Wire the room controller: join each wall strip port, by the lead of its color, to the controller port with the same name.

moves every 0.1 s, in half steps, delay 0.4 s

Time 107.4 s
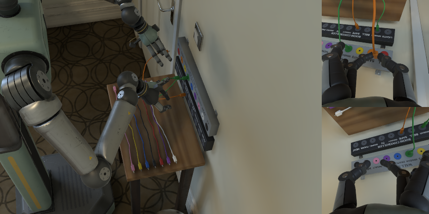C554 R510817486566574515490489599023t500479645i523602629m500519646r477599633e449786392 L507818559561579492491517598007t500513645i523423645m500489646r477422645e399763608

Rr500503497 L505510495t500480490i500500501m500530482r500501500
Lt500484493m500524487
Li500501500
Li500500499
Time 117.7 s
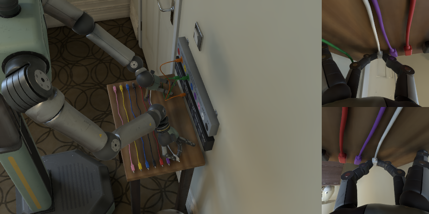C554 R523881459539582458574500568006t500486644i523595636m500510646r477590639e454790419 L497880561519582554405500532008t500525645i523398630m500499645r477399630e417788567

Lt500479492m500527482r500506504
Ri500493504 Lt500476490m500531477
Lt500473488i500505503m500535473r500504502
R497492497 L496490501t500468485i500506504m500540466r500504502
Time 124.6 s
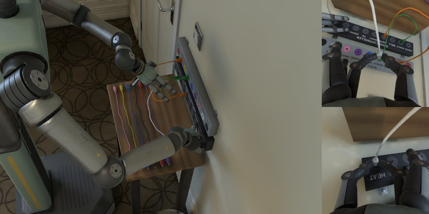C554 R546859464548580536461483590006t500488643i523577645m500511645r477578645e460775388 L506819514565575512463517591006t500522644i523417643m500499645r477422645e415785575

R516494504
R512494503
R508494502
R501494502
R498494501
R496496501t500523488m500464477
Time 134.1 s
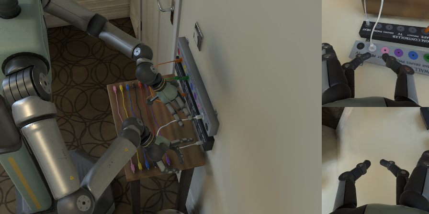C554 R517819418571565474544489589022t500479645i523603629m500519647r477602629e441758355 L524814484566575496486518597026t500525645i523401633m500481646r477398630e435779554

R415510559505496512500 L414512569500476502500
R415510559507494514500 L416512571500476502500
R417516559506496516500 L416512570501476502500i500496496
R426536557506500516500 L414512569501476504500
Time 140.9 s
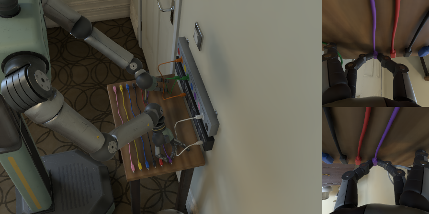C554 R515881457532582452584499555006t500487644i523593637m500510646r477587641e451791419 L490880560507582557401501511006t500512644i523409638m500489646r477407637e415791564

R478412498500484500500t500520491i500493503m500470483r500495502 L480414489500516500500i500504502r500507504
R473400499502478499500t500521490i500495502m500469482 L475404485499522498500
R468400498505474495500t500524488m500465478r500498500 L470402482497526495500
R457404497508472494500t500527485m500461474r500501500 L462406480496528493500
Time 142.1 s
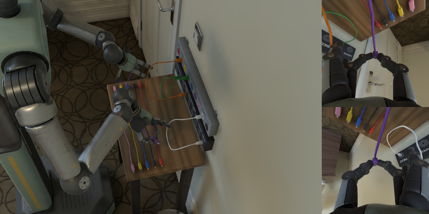C554 R494837455552583477555488583006t500487644i523577645m500510646r477577645e431793388 L471837551534583544413510548006t500512644i523420645m500489646r477422645e382794580

R524480502490472491500 L539478467500524498500
R544486505489472493500 L561484470500522498500
R554490506491470496500 L569486472499522498500
R555490504495468497500 L569486472499522498500
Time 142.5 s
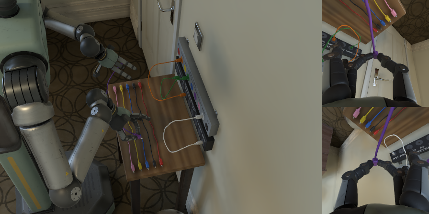C554 R479826453560579487536488593006t500487644i523577645m500510646r477577645e428787376 L457826543543583535425511565006t500512644i523420645m500489646r477422645e369793582

R553490503498466500500 L565486473499520496500
R550490505501466504500 L564486475497518495500
R547492504502468507500e550428465 L561488478497518495500
R545492503504468507500e552414459 L557490479498518493500
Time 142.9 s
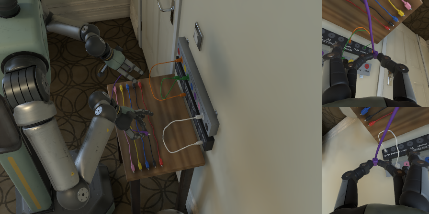C554 R488822454566575495514494599006t500487644i523577645m500510646r477577645e435782373 L469822536549583527438512577006t500512644i523420645m500489646r477422645e376796576

R547490502506468508500e528430462 L556490481498518493500
R546494506506468508500e513456472 L554490481496518493500
R547504510507474506500e508478485 L546492483496514493500
R546524516507480506500e507498504 L535494490498510493500
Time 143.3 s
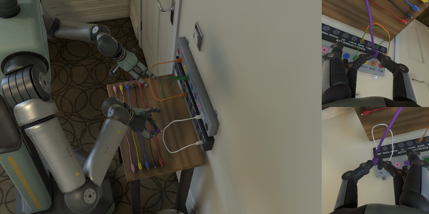C554 R499821456564576512489494599006t500487644i523577645m500510646r477577645e444770366 L484819531554582518450514585006t500512644i523420645m500489646r477422645e384798569

R546550528507486506500 L523500498501506496500
R548572537505494505500 L512504503
R547582541503498505500 L507504506
R547582541503498503500 L507504506500500498500
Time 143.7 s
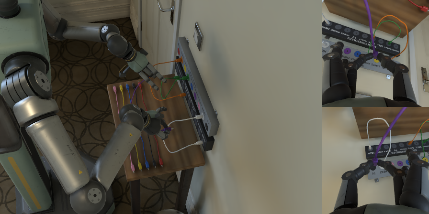C554 R510820457555578528468489594006t500487644i523577645m500510646r477577645e449760361 L496817526560579510462518591006t500512644i523420645m500489646r477422645e392798568

R548582539 L507504504
R546580539 L505504503
R539568535 L506502501500498500500
R532556529 L504502501
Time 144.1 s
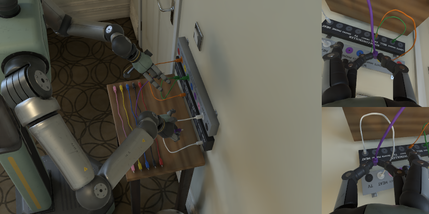C554 R521835464550580535462484591006t500487644i523577645m500510646r477577645e452767369 L500818526562578508464518592006t500512644i523420645m500489646r477422645e396795571

R522538518 L502502500500500498500
R512522511 L500500502
R503510505
hold
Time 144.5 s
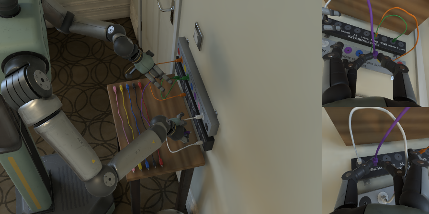C554 R532852472549580536462482591006t500487644i523577645m500510646r477577645e455776382 L502819526562578509464518591006t500512644i523420645m500489646r477422645e398794574

hold
hold
hold
R509498504
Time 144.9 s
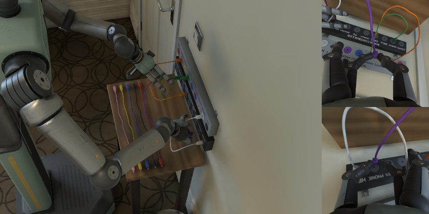C554 R536858475549580536462483591006t500487644i523577645m500510646r477577645e456778388 L503820526563577509464518592006t500512644i523420645m500489646r477422645e399792576

R521498507500502500500
R523498508500504500500
R517498506
R516498504
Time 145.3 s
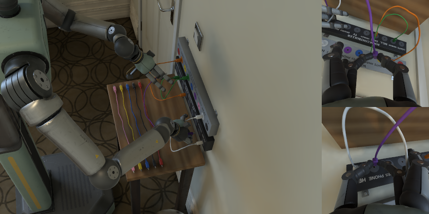C554 R536858474549580536462483591006t500487644i523577645m500510646r477577645e456778388 L503819526563577509464518592006t500512644i523420645m500489646r477422645e399792575

R516496504
R517496504
R521496505500500498500
R527496507
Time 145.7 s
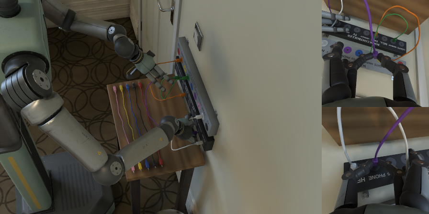C554 R540858476549580535463483591006t500487644i523577645m500510646r477577645e458778392 L503820527563577509464518592006t500512644i523420645m500489646r477422645e399792575

R529496507
hold
hold
hold
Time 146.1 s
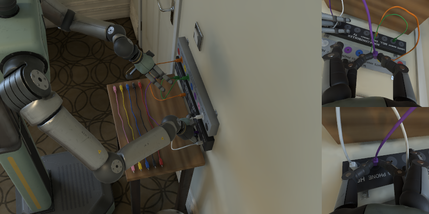C554 R542858476549579535463483591006t500488644i523577645m500511646r477577645e460778394 L502819526563577509464518592006t500512644i523420645m500489646r477422645e399792575

hold
R517496504
R512496503
R508496502
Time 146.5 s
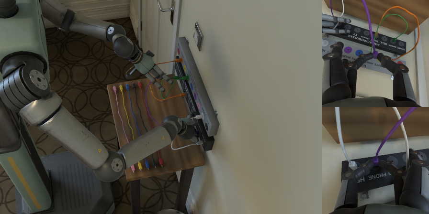C554 R543859476549580535462483591005t500488643i523577645m500511646r477577645e460778395 L502819526563577509464518592006t500512644i523420645m500489646r477422645e400792575

R504496501
R500496500
R496496501t500530482i500501500m500454465r500501500
Rt500522488i500507497m500464477r500507497
Rt500506497i500516491m500487493r500514492
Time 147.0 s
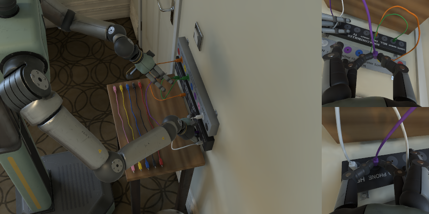C554 R543859476549580535463483591005t500488643i523577645m500511646r477577645e460778394 L503819526563577509464518592006t500512644i523420645m500489646r477422645e400792575

Rt500493501i500519488m500506500r500514492
Rt500492501i500517488m500509500r500517488
Rt500492501i500512491m500509500r500514490
Rm500506501
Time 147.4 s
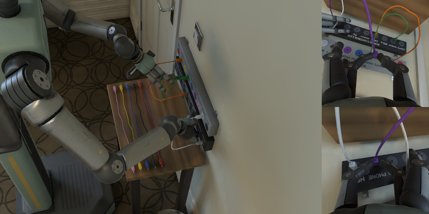C554 R542858476550579535463483591006t500487644i523579645m500511646r477579644e460778393 L503820527563577509464518592006t500512644i523420645m500489646r477422645e400792575

Rt500498500m500502500
R497496497m500499500
R489486493m500499500
R481472487
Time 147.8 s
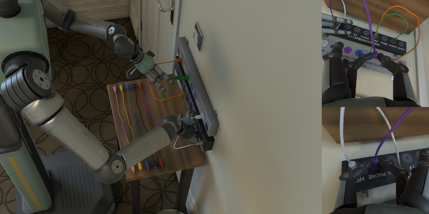C554 R542858477550579535463483591020t500481645i523600631m500518646r477598633e459778393 L503819526563577509464518592006t500512644i523420645m500489646r477422645e399792576

R473458483
R467448477e495478455
R458436471
R453426467
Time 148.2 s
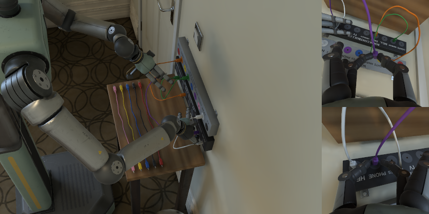C554 R542857476550579535463483591023t500479645i523603629m500520646r477603629e459778392 L503820526563577509464518592006t500512644i523420645m500489646r477422645e399792575

R449420466
R447418464500500500500
R448418462500500498500
R450422461501500496500
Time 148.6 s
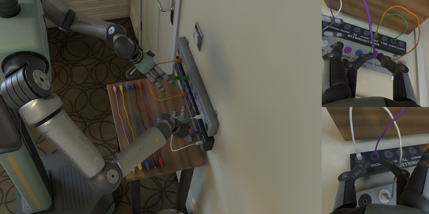C554 R535846471550579535463483591023t500479645i523603629m500519646r477603629e457773381 L503819526563577509464518592006t500512644i523420645m500489646r477422645e399792575

R463436458499506496500
R476452457500512494500
R487472464500522494500
R497484470498528493500 L500498500
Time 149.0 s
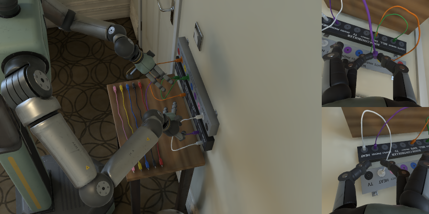C554 R524829463551578535463483591023t500479645i523603629m500519646r477603629e452765368 L503819526563577509464518592006t500512644i523420645m500489646r477422645e399792575

R503492472498530491500 L509496488502504500500
R503496472498532491500 L519494474501510502500
R506498468498532491500 L532490455500518502500
R508498467498532491500 L542490440500524502500
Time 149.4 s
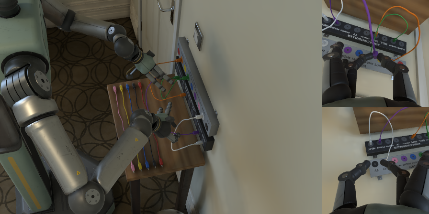C554 R518818454557576530471484594023t500479645i523603629m500519646r477603629e448758359 L503819526563577509464518592006t500512644i523420645m500489646r477422645e399792575

R508500467498530493500 L551488437500528502500
R508500469498530493500 L553494437500528502500
R507500473498530493500 L548508450500520502500
R506500475500528494500 L542520463500512502500
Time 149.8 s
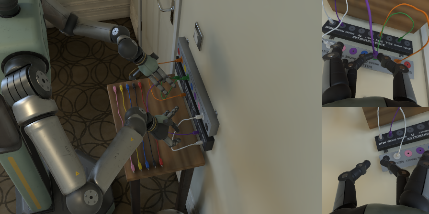C554 R519817447567573514493487599023t500479645i523603629m500519646r477603629e446760359 L507819520562578505471517594006t500512644i523420645m500489646r477422645e404794569

R505498481499522496500 L536530478
R503496486499516496500 L533536486
R500498492499510498500 L522530493
R501496496 L514518495
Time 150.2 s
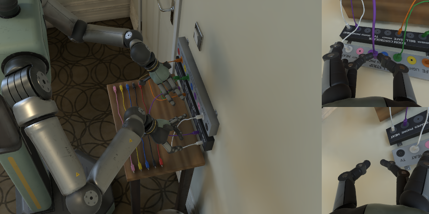C554 R522817439572569497515488598023t500479645i523603629m500519646r477603629e446763361 L519818507560579493489517598006t500512644i523420645m500489646r477422645e415792559

R498498500
hold
L498498501
hold
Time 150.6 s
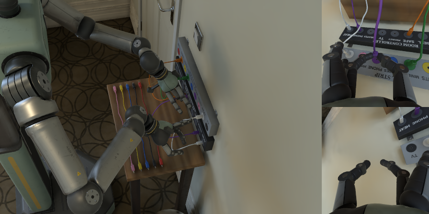C554 R523817435573567488528488595023t500479645i523603629m500519646r477603629e446764362 L527826502560580492491517598006t500512644i523420645m500489646r477422645e422788560

hold
hold
hold
R495498503 L496498501
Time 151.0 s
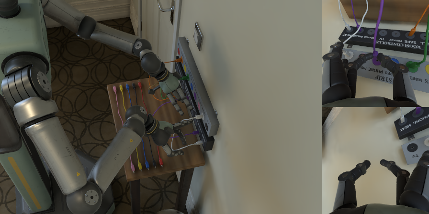C554 R523817435573567487528488595023t500479645i523603629m500519646r477603629e445765362 L528827502560580492491517598006t500512644i523420645m500489646r477422645e422788560

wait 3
L509498506500498498500
L520498511501496496500
L522498510
L518498509
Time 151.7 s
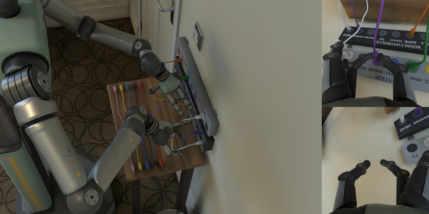C554 R523817435573567487528488595023t500479645i523603629m500519646r477603629e445765363 L527827502560580492491517598006t500512644i523420645m500489646r477422645e422788560

L515498506
L515498506
L516496508
L520498509
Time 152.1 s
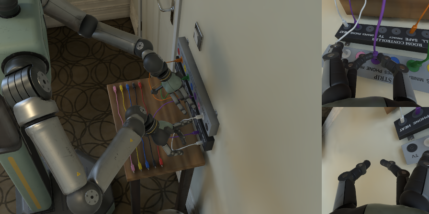C554 R523817435573567487528488595023t500479645i523603629m500519646r477603629e445765363 L530827503561579493489517598006t500512644i523420645m500489646r477422645e424786560

L524498510
L522500510
L521496507
L521496507
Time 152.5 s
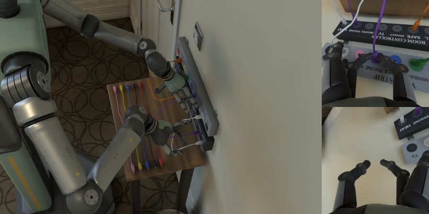C554 R523817435573567487528488595023t500479645i523603629m500519646r477603629e445765363 L534827504561579493490517598006t500512644i523420645m500488646r477422645e426785559

hold
hold
hold
hold
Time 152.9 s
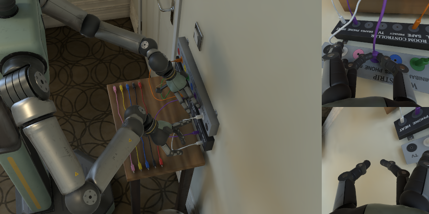C554 R522817435573567487528488595023t500479645i523603629m500519646r477603629e445765363 L535827504561579493490516598005t500511643i523420645m500488646r477422645e428784559

hold
L515496506
L511496505
L505498503499498498500
L501498502
L496498501
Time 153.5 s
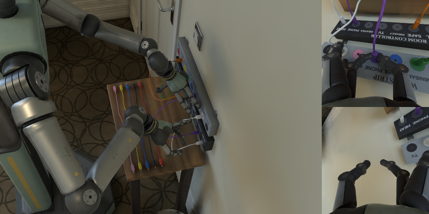C554 R522817435573567487528488595023t500479645i523603629m500519646r477603629e445765363 L535827504561579493490516598005t500511643i523420645m500488646r477422645e428784559

L494498500t500476487m500537477
L494498500t500491496m500514494
Lt500501500m500501500
L494498500m500500499
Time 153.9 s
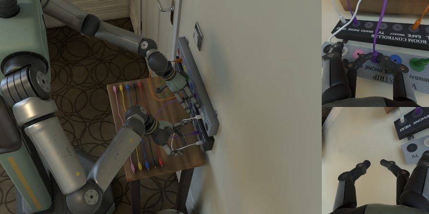C554 R523817435573567487528488595023t500479645i523603629m500519646r477603629e446765363 L535827504561579493489517598005t500512643i523420645m500488646r477422645e427785559

Lm500500499
Lt500500499m500500499
Lt500502500m500498500
Lt500505500i500492496m500495500r500492496
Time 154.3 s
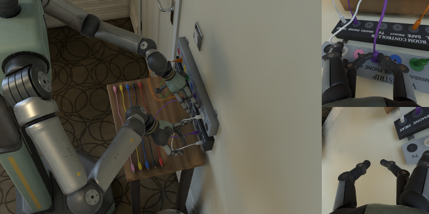C554 R523817435573567487528488595023t500479645i523603629m500519646r477603629e445765363 L535827504562579493489517598009t500514644i523420645m500487647r477422645e426785560

Lt500507500i500486492m500495500r500486492
Lt500505500i500483489m500497500r500486492
R495498503 L498496501i500487490r500487491
R482500506500502500500 L487484503t500501501r500489492
R464504512500504502500 L474468504500500498500i500494495r500491493
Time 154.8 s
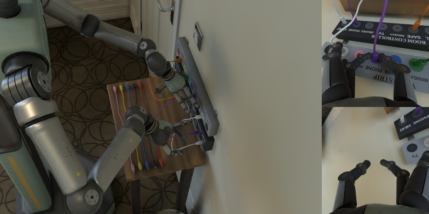C554 R523817435573567487528488595023t500479645i523603629m500519646r477603629e445765362 L534827504561579493489517598016t500517644i523416643m500483646r477418643e426785560

R442506518499506504500 L464456505501500496500i500495496r500494495
R422508523499506504500 L453450507501498496500
R409508526500506506500e471540517 L434454516501490496500
R404510527502506509500e462550521 L418468531501484496500
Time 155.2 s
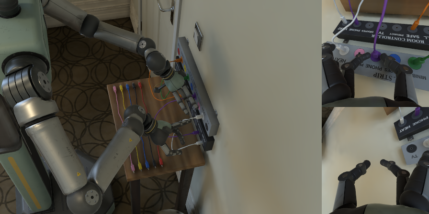C554 R521818436572568487529488595023t500479645i523603629m500519646r477603629e445765363 L533825504562578493489517598022t500521644i523402632m500481646r477402633e425786560

R402514529501508511500e462544521 L409490541502478499500
R401514531503506513500e468536521 L405506548502472500500
R406520530504504516500 L405514550501470502500
R412532529506506518500 L404516552501470502500
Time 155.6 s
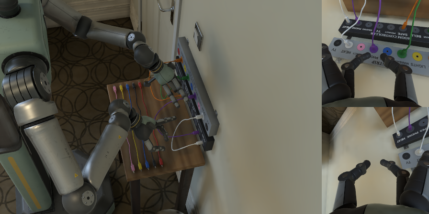C554 R504820441569571484534489594023t500479645i523603629m500519646r477603629e440772365 L521815507564577497485516598022t500521645i523397629m500481646r477398629e418790562

R432556526506512516500 L405514550501472504500
R455578524505520512500 L407514551500472506500
R482592520502524509500 L407514551500472506500
R501600519500524508500 L409514551500472506500e444492533
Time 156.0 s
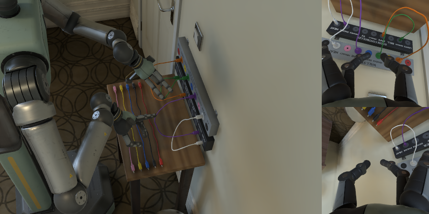C554 R483824447560578483538490592023t500479645i523603629m500519646r477603629e433780369 L500816518563577511466515593022t500521645i523397629m500481646r477398629e405792572

R510600517498526508500 L409514551500472506500e443492531
R513598514495528505500 L407514551500472506500e440488532
R519588513493530502500 L405518550499472506500e440482532
R528576513491530502500 L410526547498470508500e443478531
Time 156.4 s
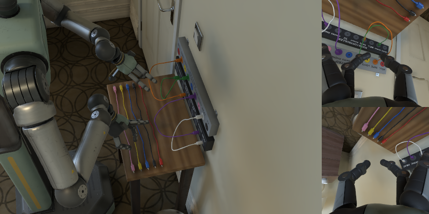C554 R475842452550583477553491585023t500479645i523603629m500519646r477603629e431786376 L480820529557579524447513583022t500521645i523397629m500481646r477398629e392791582

R535566515491530502500 L428546539498468508500e464484520
R546556514494530500500 L449570528498468508500
R562542516498522500500 L480590514498470508500
R577528515500512500500 L502600500500472508500
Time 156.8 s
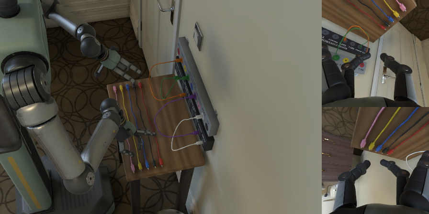C554 R479863454541583463570497571023t500479645i523603629m500519646r477603629e435792390 L460824541547581534430512570022t500521645i523397629m500481646r477398629e379788590

R576514509 L512604493502472507500
R565506502 L517604492505470505500
R545502495 L524592494505470505500
R527500492 L530582497505468503500
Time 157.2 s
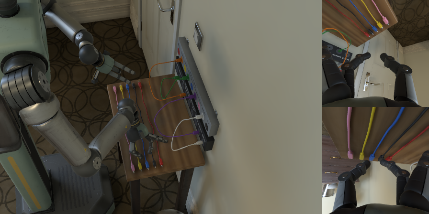C554 R491874458532582453582500557023t500479645i523603629m500519646r477603629e439796406 L451840547534584542415508552022t500521645i523397629m500481646r477398629e375786592

L536568503505468503500
L547556510506470501500
R498498500 L562542516504478501500
L577526522502486500500
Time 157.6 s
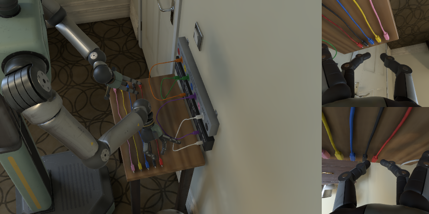C554 R503876458532582452583500556023t500479645i523603629m500519646r477602629e445794413 L456862546519584551405503531022t500521645i523397629m500481646r477398629e386792582

L576514527
L565506529
L541502527
L522500520
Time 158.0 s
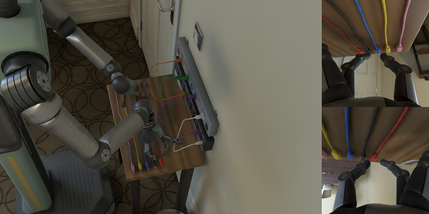C554 R504876458532582453583500556023t500479645i523603629m500519646r477602629e446794413 L468874548506582557401500511022t500521645i523397629m500481646r477398629e397796570

L508498510500500498500
Ri500499500
hold
Ri500500499
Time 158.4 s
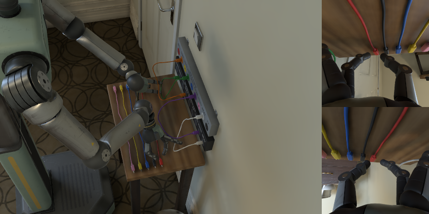C554 R504876458532582453583500556023t500479645i523603629m500519646r477602629e446794413 L480876554505582557400500509022t500521645i523397629m500481646r477398629e407794566

Ri500502499
Ri500501500
Ri500501500
R499498498
